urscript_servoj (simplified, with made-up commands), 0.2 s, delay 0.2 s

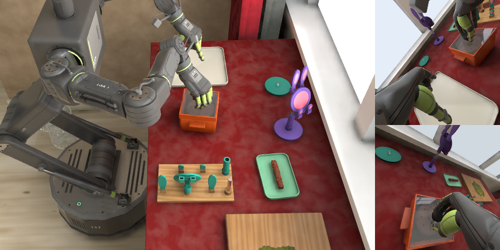R joints 101 33 -98 116 -114 96 -66, 464 -122 99, -4 6 -100, 85 -52 -6, 20, tips 15 30 124, 21 66 125, 4 64 125, -13 61 121, -27 63 109. L joints 100 48 -94 129 65 -69 64, 422 100 115, 0 0 -100, -92 40 0, 70, tips 15 12 123, 15 -102 125, 6 -44 74, -10 -40 66, -21 -39 60. Torso joints 320. Base. Camera 467 -1131 1142, -3 65 -76, 100 4 0
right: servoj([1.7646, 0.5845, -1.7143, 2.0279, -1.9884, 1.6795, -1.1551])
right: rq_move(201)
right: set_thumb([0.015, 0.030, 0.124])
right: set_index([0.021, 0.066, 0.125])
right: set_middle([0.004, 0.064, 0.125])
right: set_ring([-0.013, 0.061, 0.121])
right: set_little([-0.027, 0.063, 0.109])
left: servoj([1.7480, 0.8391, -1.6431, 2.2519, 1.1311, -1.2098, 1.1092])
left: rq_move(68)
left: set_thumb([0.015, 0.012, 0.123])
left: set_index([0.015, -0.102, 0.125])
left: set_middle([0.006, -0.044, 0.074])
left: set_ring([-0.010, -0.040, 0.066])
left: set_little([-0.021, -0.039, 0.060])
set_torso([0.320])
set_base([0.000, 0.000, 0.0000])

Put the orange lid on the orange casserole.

right: servoj([1.7574, 0.5809, -1.7197, 2.0226, -1.9926, 1.6765, -1.1552])
right: rq_move(241)
right: set_thumb([0.019, 0.048, 0.119])
right: set_index([0.020, 0.052, 0.121])
right: set_middle([0.004, 0.058, 0.122])
left: servoj([1.7472, 0.8381, -1.6434, 2.2493, 1.1316, -1.2088, 1.1075])
left: set_index([0.015, -0.106, 0.124])
left: set_middle([0.006, -0.044, 0.073])
left: set_little([-0.021, -0.039, 0.059])
set_base([0.000, 0.000, 0.0004])
